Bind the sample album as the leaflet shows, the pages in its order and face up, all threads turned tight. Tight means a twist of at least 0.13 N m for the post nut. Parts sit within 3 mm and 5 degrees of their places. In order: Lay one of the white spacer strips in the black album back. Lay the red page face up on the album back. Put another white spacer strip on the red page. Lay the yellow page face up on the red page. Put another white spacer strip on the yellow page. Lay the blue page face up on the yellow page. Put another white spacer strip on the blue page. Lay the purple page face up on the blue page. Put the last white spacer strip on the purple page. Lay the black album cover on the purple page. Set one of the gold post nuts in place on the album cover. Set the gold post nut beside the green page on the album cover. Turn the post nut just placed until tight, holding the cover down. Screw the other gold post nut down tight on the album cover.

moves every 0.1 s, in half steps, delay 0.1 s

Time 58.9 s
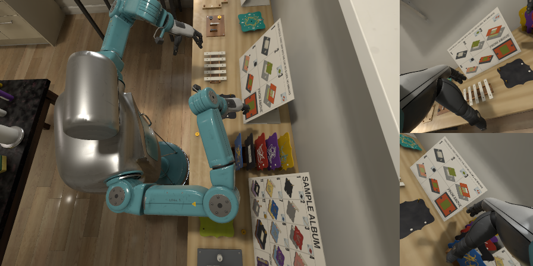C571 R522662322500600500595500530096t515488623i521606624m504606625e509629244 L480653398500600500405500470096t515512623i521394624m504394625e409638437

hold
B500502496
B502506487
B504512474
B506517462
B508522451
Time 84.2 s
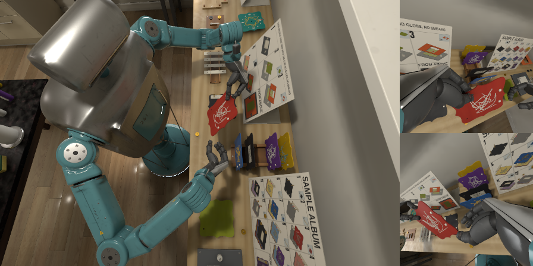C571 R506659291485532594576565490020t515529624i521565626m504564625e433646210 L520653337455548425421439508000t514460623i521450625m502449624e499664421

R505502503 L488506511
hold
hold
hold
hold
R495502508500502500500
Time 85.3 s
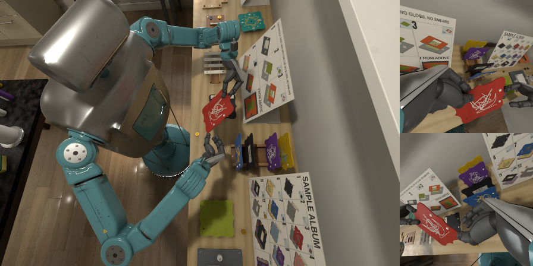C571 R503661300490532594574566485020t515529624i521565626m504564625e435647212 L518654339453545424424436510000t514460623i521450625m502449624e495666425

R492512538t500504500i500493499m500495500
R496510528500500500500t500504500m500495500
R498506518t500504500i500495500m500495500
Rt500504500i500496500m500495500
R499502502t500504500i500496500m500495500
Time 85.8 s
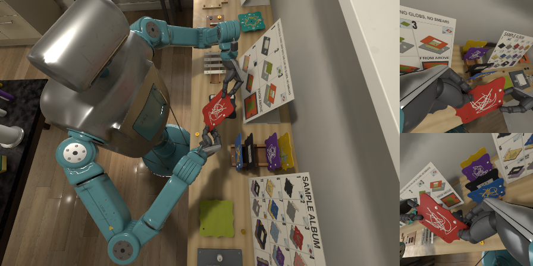C571 R502663308491532594573567484009t515534624i521557625m504558625e439648214 L518654339453545424424436510000t514460623i521450625m502449624e495666425

Rt500504500i500495500m500495500
R500500500t500504500i500495500m500495500
Rt500504500m500496500
Rt500501500i500499500m500499500
Rt501514495i499491496m500496497
Rt503527487i498483491m501492494
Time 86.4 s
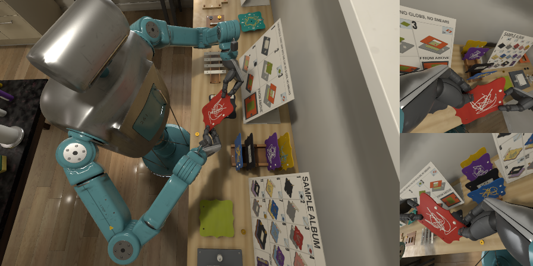C571 R502664308491532594573566484000t515537625i521552626m504552626e439649214 L518654339453545424424436510000t514460623i521450625m502449624e495666425

Rt505535481i498477487m501488493
Rt504533482 Lt505466482i497525486m503512493
Rt504533482i496477488
hold
Lt502482493i499513494m503506497
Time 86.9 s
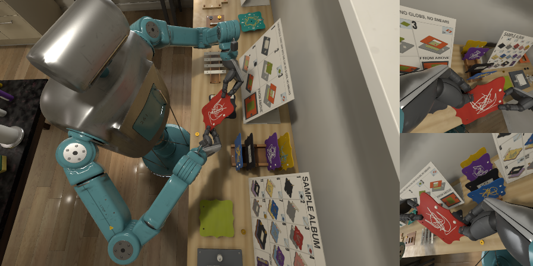C571 R502664308492532594573566484000t516541624i521551625m507551625e439649214 L518654339453545424424436510000t514460623i521450625m501449624e495666425

Lt501500500i501500500m501500500
Lt500501500i499499500m500499500
Lt499501500i498498500m499498500
Lt500501500i500498500m499498500
Lt500502500i500497500m499497500
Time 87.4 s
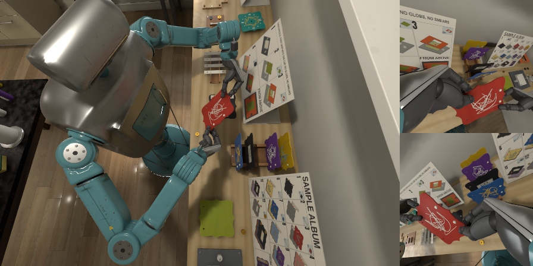C571 R502664308492532594573566484000t516540624i521551625m507551625e439649214 L518654339453545424424436510000t514463624i522448626m502448625e495666425

Lt501508500i500486501m500490500
Lt501511500i499487500m501488500
Lt501508500i499491499
Lt500503500m502495500
Lt500499500m502499501
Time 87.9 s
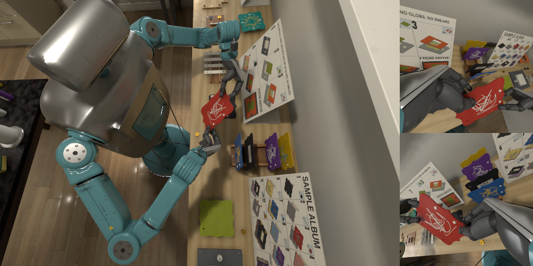C571 R502664308491532594573566484000t516540624i521551625m507551625e439649214 L518654339453545424424436510022t515473624i521435626m502436625e495666425

hold
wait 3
L502498501
L508494510
L514486523
L521484537499502497500
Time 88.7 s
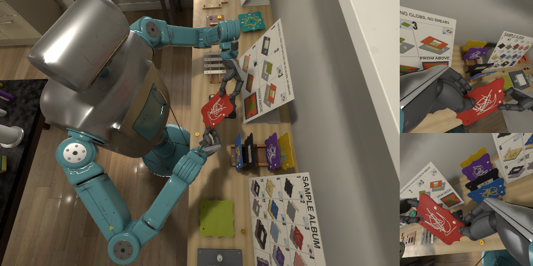C571 R502664308491532594573566484000t516540624i521551625m507551625e439649214 L519654340453545424424436510022t515472624i521435625m504435626e495666426

L526486548500506493500
R501502503499500502500 L527498558504514483500
R501506506500502504500 L524514563508524472500e480494532
R503516521502506511500 L517530566510532462500
R504532543507512523500 L515542566513538454500
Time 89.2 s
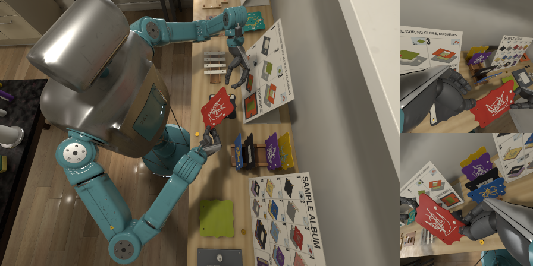C571 R502664308492532594572567484000t516540624i521551625m507551625e439649215 L525653353451552430418445516021t515472624i521435625m504435626e492663433

R507548564510518537500 L514548568515542450500
R509562579511524545500t505533482m498488494 L513550570515542450500
R508568588511526550500 L511550569512542451500
R509568591511528550500 L511550569513542449500
R508568588511526550500m503493496 L511550569515542450500
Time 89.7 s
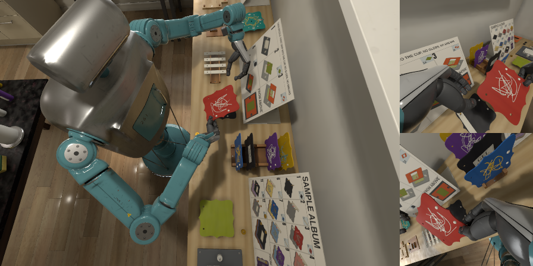C571 R504677326499522598542589480000t516540624i521551625m502550625e450657227 L528666372459579455412479543021t515472624i521435625m504435626e480664443

R507570583510524547500 L511550569515542450500e449524513
R506566568509520539500 L508550569515542450500e447530504
R505562548506516528500i497476487m502490495 L508552569515542450500
R502558527502510515500 L507554566513540454500t500506500i500494500m500494499
R499556509501504506500 L507558559512536458500
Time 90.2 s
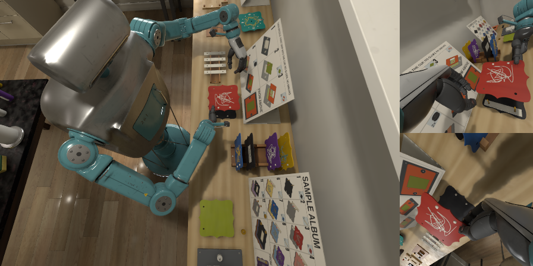C571 R506694345511516598502599484000t516541624i521551625m504551625e457668245 L532680391487597477432508573021t515472624i521435625m504435626e466670446

R500544500m499489494 L506562546510528466500t500505500m500495500
R501532498 L503564528507518478500
R500518500 L501558513504508490500
Rm502491495 L500544504
L500526500
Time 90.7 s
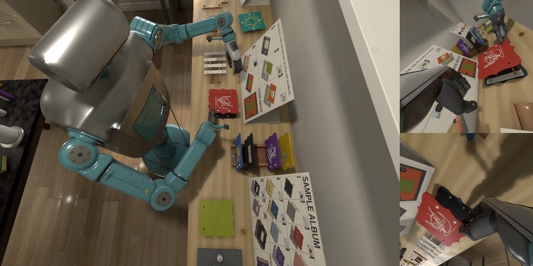C571 R506705346512515598499599485000t516540624i522551625m502551625e454672247 L534696402508598484453518586033t515477624i521429625m504429625e456676444

hold
L500502500
hold
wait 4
R500506500499500497500
R498512499
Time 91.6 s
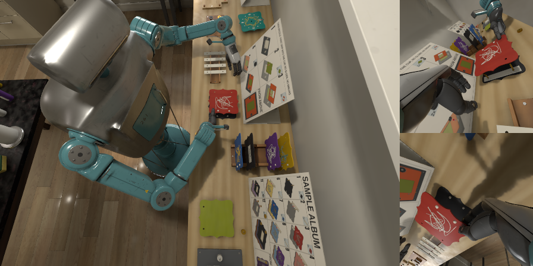C571 R506705346512516598500599484000t516540624i522551625m504551625e454672247 L534699402508598485453517586033t515477624i521429625m504429625e455677443

R497518501499498494500
R497520501497498493500
R499520502494500494500
R499518502495500497500
R499512502496500500500
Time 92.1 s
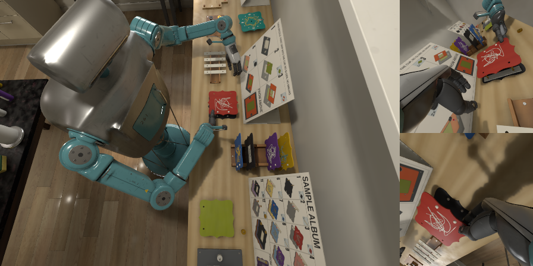C571 R506709346512517598504598482000t516540624i522551625m504551625e453674248 L534699402508598485453517586033t515477624i521429625m504429625e455677443

R500508500496500500500
hold
hold
R500500500t504532482
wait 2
Lt500501501i500498501m500501500
Lt500508502i499490503m500509494
Lt500520502i497478502m501520479
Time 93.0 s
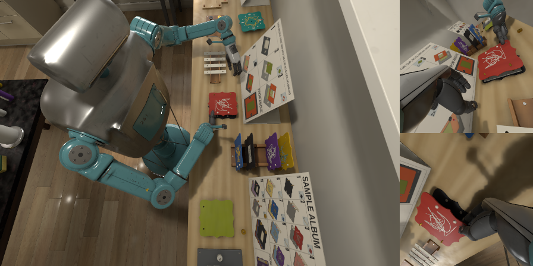C571 R506711346512520597505598479000t516541623i522551625m504551625e454674249 L534699402508598485453517586034t515478624i521429625m504429625e455677443

Lt500529499i495472498m502526460
Lt500527497i495476496m502518461
Lm501507475
Lm500500487
Lm500500493
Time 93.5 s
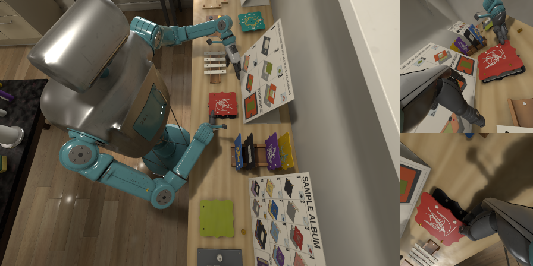C571 R506711346512520597505598479000t516541623i522551625m504551625e454674249 L534699402508598485453518586068t515510624i515395624m506457581e455677443

hold
R500500500497500501500t501517493i498487494m500495497 L496500502503504499500t500495501i500505501
R500500500492500502500t500501500i500499500m500499500 L490502505503508499500t500490502i500511502
R499500502485500502500t500499500i500501500m500501500 L478504512504514500500t500487501i500511501
R501500503475502503500t500499500i501502500m500502500 L465508521508522503500t500488499i500512497
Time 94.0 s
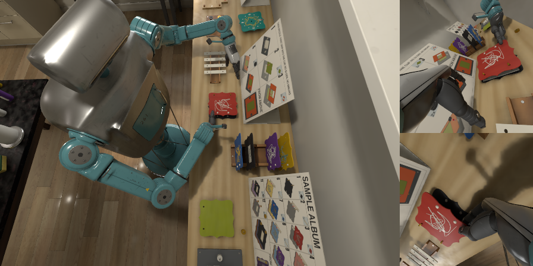C571 R506712346512523597504597476000t516539624i521552626m504551625e454673249 L533699403508599486455517588064t515507624i515400625m506457574e455677443

R501502503467504503500t500499499i500502499m500503499 L454508528511530502500t500490495i500512491
R501502503465502503500t500498500i500502500m500503500 L447510530512536503500t500490488i500513484
R498502499466502505500t500493500i500508499m500507500 L446512532511536505500t501489484i501511486
R499500494471502505500i500507500 L446512532513536506500t501491487i501510491
R499500487479502503500t499497500i500505500m500505500 L451514528512532503500t501489492i501505497
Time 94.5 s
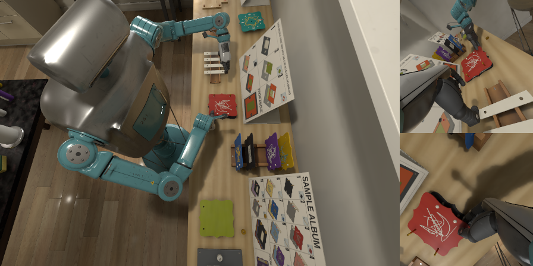C571 R506713346513548587501587451005t516536624i522556625m504556625e462667256 L521702410503600493480508598034t515488614i515421611m506457574e451673448

R497500479488502500500 L461516520510526504500t500497497
R495498471496500500500 L473516513505518503500t500497499i500503500
R495494466i499499500 L486514508503510502500t500501499i500502499
R494482465 L495510504t500495499i501506498m500500498
R495468463 Lt501497500i500501500m500499500
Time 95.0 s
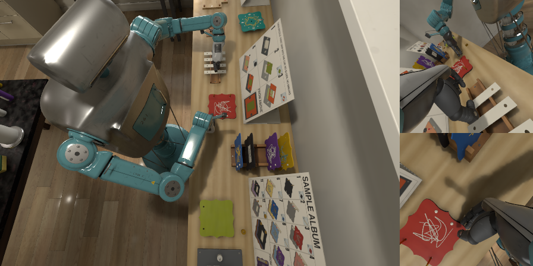C571 R505713340513557581500582442013t515533624i521561625m504561625e464664253 L512706415500600500500500600023t516480607i517428608m506457574e447670450

R504456467503500502500 Lt500497499i500504499m500500499
R519454474511500502500 Lt500502500i499498501m500500501
R535460487517500504500 Lt500500501
R547472497523500505500 Lt501500501i500498501
R549482505523500505500 Lt500499500
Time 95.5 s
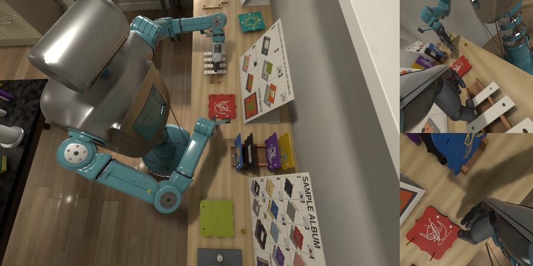C571 R508702333513552585498585448013t515533624i521561625m504561625e463660246 L511706415500600500501500600020t516478606i517430607m506456574e447670450

R537490505518500505500
R522494502511500502500
hold
hold
R500500500
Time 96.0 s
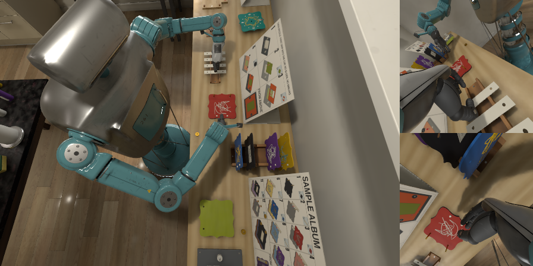C571 R516699334511541591496591460013t515533624i521561625m504561625e463661247 L512706415500600500501500600019t516477606i517429608m506456574e447670450

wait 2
L500510500
L500520500
L500534500
L500542500
L500542500
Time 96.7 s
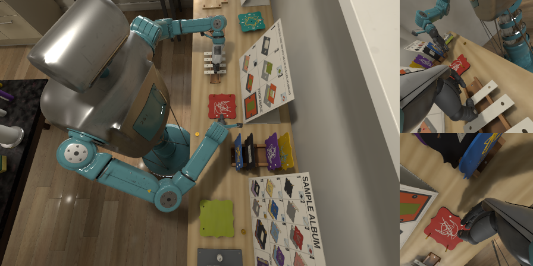C571 R516699334511541591496591460013t515533624i521561625m504561625e463661247 L512710415500600500501500600019t516477606i517429608m506456574e447671449

L500536500t501498500i500503500
L500526500t501495500i500505500
L500514500i500505500
L500506500i500505500
Lt500498500i501505500
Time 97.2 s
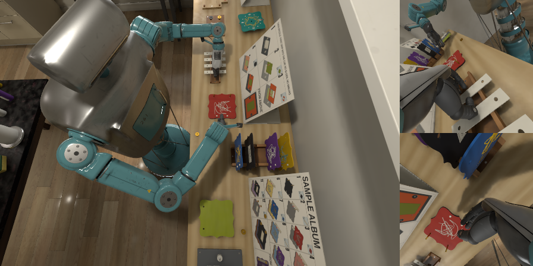C571 R516699334511541591496591460013t515533624i521561625m504561625e463661247 L512718415500600500500500600014t517474606i517433608m506456574e446673448

Li501505500
Lt500498500i501505500
L500500500500502500500t500497500i500505500
Lt500501500i500501500
Lt500498499i500503498m500500499
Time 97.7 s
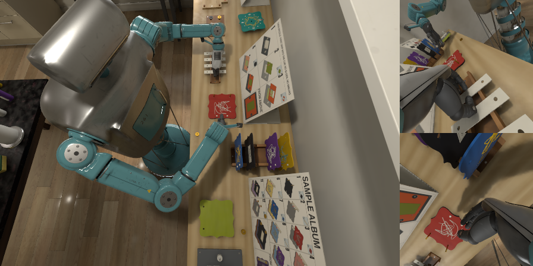C571 R516699334511541591496591460013t515533624i521561625m504561625e463661247 L511719415500600500501500600009t517472607i518439609m506456574e446673448

Lt501495498i501504497m500500497
Lt501494498i501505497
Li501506497m500500497
Lm500500497
Lt500496497m500500497
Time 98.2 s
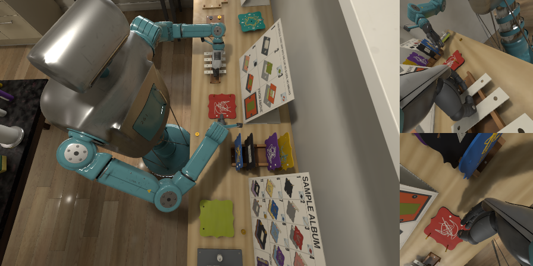C571 R516699334511541591496591460013t515533624i521561625m504561625e463661247 L511719415500600500501500600008t518471607i518438608m506456571e446673448

hold
L500496500m500500497
L500484500
L503472492
L504460479m500500497
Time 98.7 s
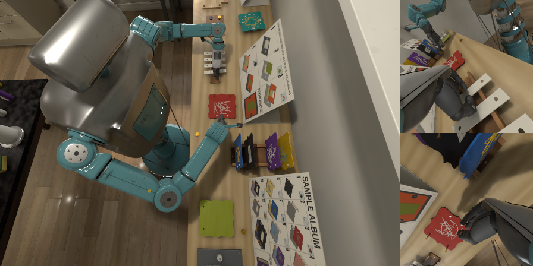C571 R516699334511541591496591460013t515533624i521561625m504561625e463661247 L512717415500600500501500600008t518470607i518438608m506456567e446673448

L511460453
L517470421
L523480394m500499498
L525486379500502500500e565522465
L526492381e566528456
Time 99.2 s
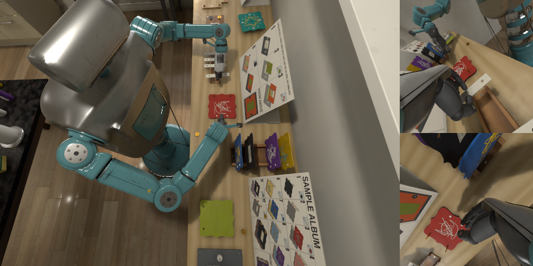C571 R516699334511541591496591460013t515533624i521561625m504561625e463661247 L515709399500600501501500600008t518470607i518438608m506456564e454673447

L522498395
L515504424
L508510458
L504510483
L502504494498500499500
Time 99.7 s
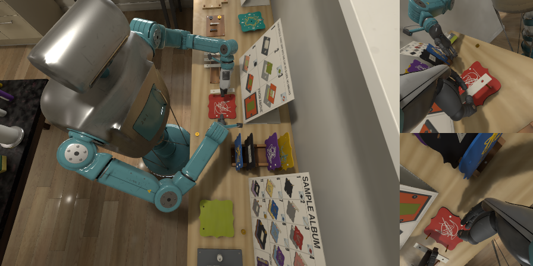C571 R516699334511541591496591460013t515533624i521561625m504561625e463661247 L520709377499600501502499600009t518470607i518438608m506455563e467678438

hold
hold
hold
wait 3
L500504500499502502500
L500508500500504504500
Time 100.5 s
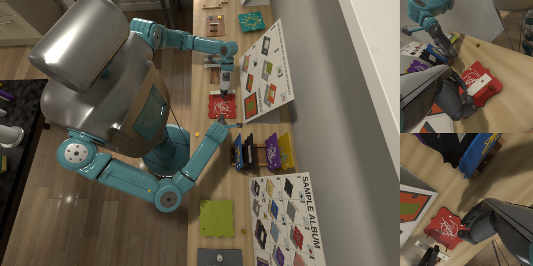C571 R516699334511541591496591460013t515533624i521561625m504561625e463661247 L520709376500600500502500600009t518470607i518438608m506455563e467679437

L502514501498504506500
L502518501500504507500
L500520500
L500518500501502503500
L499516502
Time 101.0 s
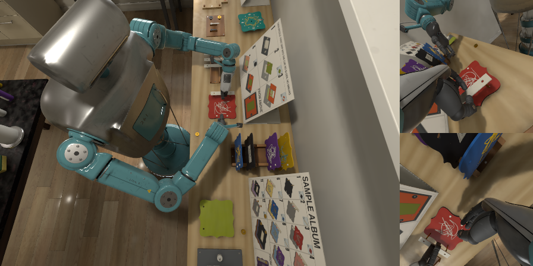C571 R516699334511541591496591460013t515533624i521561625m504561625e463661247 L520713376495600500506500600009t518470607i518438608m506455563e468679436

L500514500t498496497
L500512500
L500508500
hold
hold
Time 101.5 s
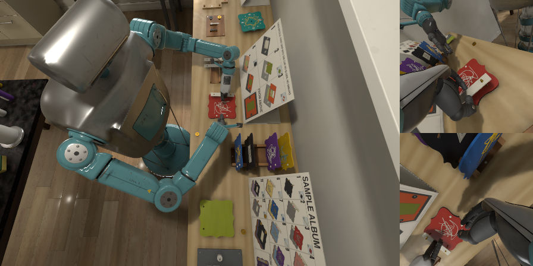C571 R516699334511541591496591460013t515533624i521561625m504561625e463661247 L520717376495600500506500600008t517470607i518438608m506455563e468680435

hold
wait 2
L500504500
L500510500
L500516500
L500518500t499497498i501505497
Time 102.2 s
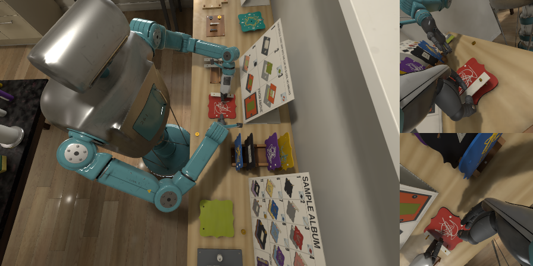C571 R516699334511541591496591460013t515533624i521561625m504561625e463661247 L520718376495600500506500600008t517470607i518438608m506455563e467680435

L500514500t500499499i500502499
L500510500t500501500i500499500
L500504500t500502500
L500496500t500503500i500498500
L500482500t500505500i499494500m500501503
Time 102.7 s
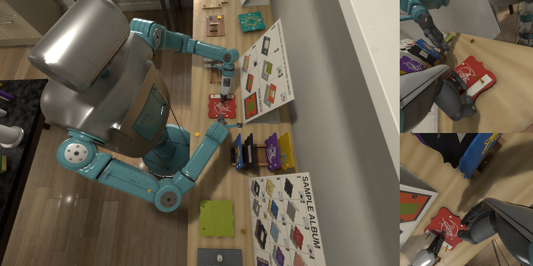C571 R516699334511541591496591460013t515533624i521561625m504561625e463661247 L520721376495600500506500600010t517471607i518437608m506455563e467681435

L500468500i499493500m500501506
L500456500m500500507
L500450500i500498499m500500506
L500456500m500500506
L500470500
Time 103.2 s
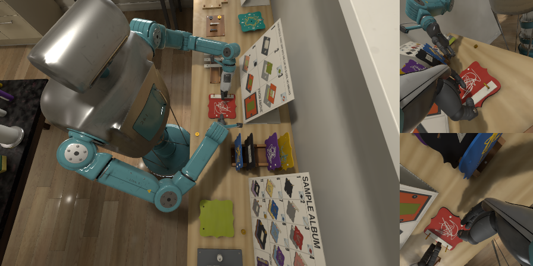C571 R516699334511541591496591460013t515533624i521561625m504561625e463661247 L520711376495600500506500600017t517476607i517430608m506456570e469678436

L500486500m500500503
hold
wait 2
L500500500t500502504i499496506m500500504
Lt501511513i500485515m499499520
Lt501523517i501472517m498478542
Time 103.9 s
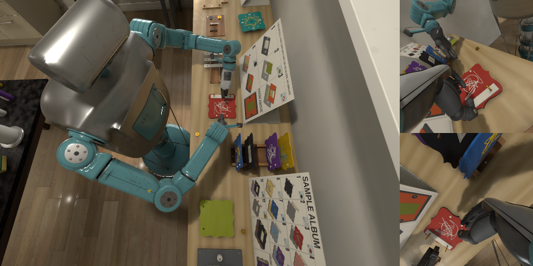C571 R516699334511541591496591460013t515533624i521561625m504561625e463661247 L520708376495600500506500600020t517477609i516428611m506457576e470677437

Lt499529513i503470510m498445546
Lt500526504i505481502m499446530
Lt498515499i504492499m500462509
Lt498507498m500481499
Lm500490500
